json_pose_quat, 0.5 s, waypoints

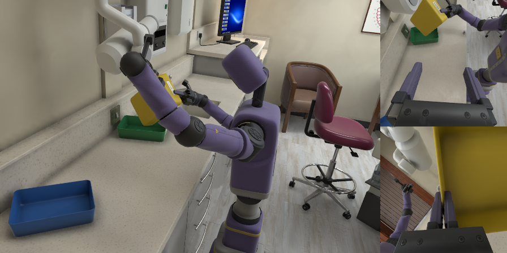R 430 -247 259, 58 74 35, 68 -19 -70, 3. L 354 204 444, 12 -87 -47, -99 -6 -15, 68. Camera -19 1034 713, 25 -88 -41, -95 -31 8
{"right": {"position": [0.430, -0.247, 0.259], "rotation": [0.635, -0.568, -0.016, -0.524], "gripper": 0.003}, "left": {"position": [0.354, 0.204, 0.444], "rotation": [0.304, 0.598, -0.614, 0.416], "gripper": 0.068}}

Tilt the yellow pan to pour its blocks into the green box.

{"right": {"position": [0.417, -0.293, 0.246], "rotation": [0.700, -0.464, 0.024, -0.542], "gripper": 0.000}, "left": {"rotation": [0.303, 0.598, -0.614, 0.417]}}
